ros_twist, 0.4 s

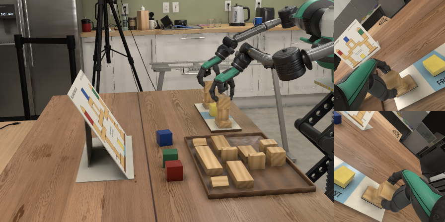R 453 -462 132, 0 0 -100, 100 -2 0, 49, tips 15 14 124, 24 78 126, 6 78 126, -10 43 56, -22 42 51. L 456 -166 133, -1 0 -100, -100 2 1, 49, tips 14 -14 125, 24 -78 126, 6 -78 125, -10 -42 56, -22 -42 51. Base. Camera 872 1543 580, -10 -96 -28, -99 11 -2

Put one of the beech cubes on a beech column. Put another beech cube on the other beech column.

right_twist: {linear: {x: 0.000, y: 0.001, z: 0.019}, angular: {x: 0.00, y: 0.00, z: 0.00}}
right_gripper: {position: 0.056}
right_thumb: {thumb_x: 0.000, thumb_y: -0.008, thumb_z: 0.000}
right_index: {index_x: 0.000, index_y: 0.010, index_z: 0.000}
right_middle: {middle_x: 0.000, middle_y: 0.008, middle_z: 0.000}
right_ring: {ring_x: 0.000, ring_y: 0.000, ring_z: 0.000}
right_little: {little_x: 0.000, little_y: 0.000, little_z: 0.000}
left_twist: {linear: {x: 0.001, y: 0.000, z: 0.015}, angular: {x: 0.01, y: -0.01, z: 0.01}}
left_gripper: {position: 0.058}
left_thumb: {thumb_x: 0.000, thumb_y: 0.012, thumb_z: 0.000}
left_index: {index_x: 0.000, index_y: -0.010, index_z: 0.000}
left_middle: {middle_x: 0.000, middle_y: -0.012, middle_z: 0.000}
left_ring: {ring_x: 0.000, ring_y: 0.000, ring_z: 0.000}
left_little: {little_x: 0.000, little_y: 0.000, little_z: 0.000}
cmd_vel: {linear: {x: 0.000, y: 0.000}, angular: {z: 0.000}}
